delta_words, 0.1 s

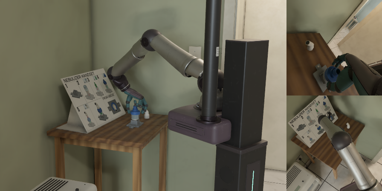R -33 512 1971, 1 100 -1, 99 0 11, 56, tips 14 11 124, 24 81 126, 6 81 125, -10 41 61, -21 39 56. Camera 589, 0 21 98, 100 -1 0

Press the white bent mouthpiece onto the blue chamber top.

R up 8 open 8t501496500i500505500m500505500r500500502l500500502
